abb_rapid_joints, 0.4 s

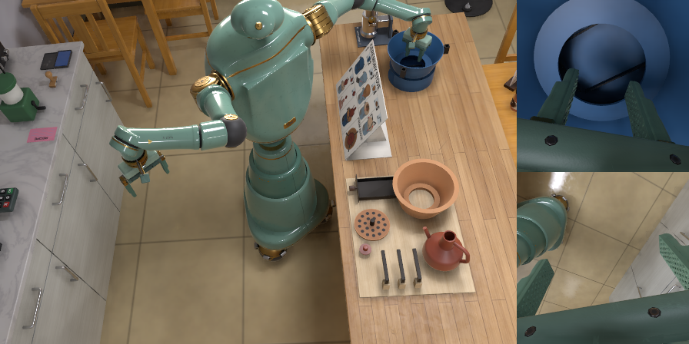R joints 116 11 65 100 15 131 13, 195 -579 542, 0 0 -100, 0 -100 0, 110. L joints 133 120 -139 76 -131 88 -139, 160 692 130, 0 -2 -100, -98 -18 1, 50. Torso joints 453. Base. Camera 1137 -716 1821, -48 26 -84, 62 77 -12
T_ROB_R: MoveAbsJ [116.4,10.8,65.0,99.9,14.8,131.3,12.7], vmax, fine, tool0;
T_ROB_R: g_MoveTo 110.0;
T_ROB_L: MoveAbsJ [133.4,119.7,-139.5,75.7,-130.9,88.4,-139.0], vmax, fine, tool0;
T_ROB_L: g_MoveTo 49.6;
Set_torso [453.4];
Set_base [0.0,0.0,0.0];

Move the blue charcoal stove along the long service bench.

T_ROB_R: MoveAbsJ [116.2,10.8,65.1,100.1,15.0,131.2,12.7], vmax, fine, tool0;
T_ROB_L: MoveAbsJ [152.8,127.8,-146.8,65.9,-145.0,89.8,-146.0], vmax, fine, tool0;
Set_base [0.3,0.1,0.0];
